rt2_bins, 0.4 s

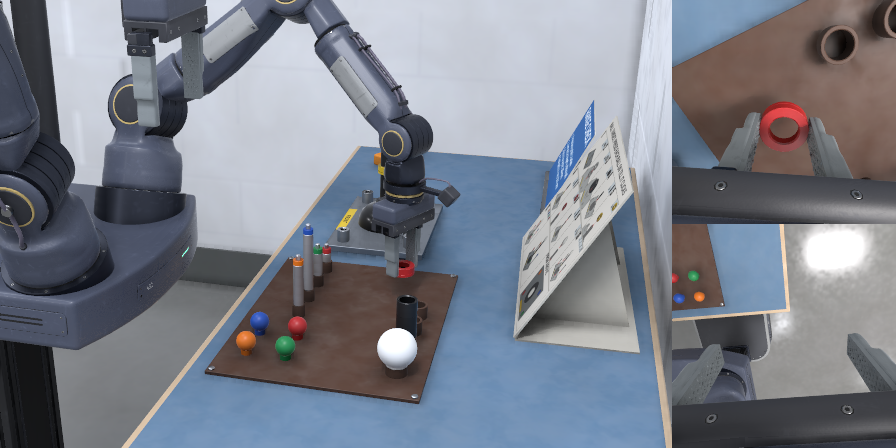R 366 -376 1228, 0 0 -100, 0 -100 0, 110. L 536 147 825, 0 0 -100, -48 -88 0, 41. Base. Camera 774 -1291 1482, -22 90 -37, 97 24 1

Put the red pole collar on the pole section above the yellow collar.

0 128 128 128 128 128 128 0 120 162 149 128 128 128 188 128 128 128
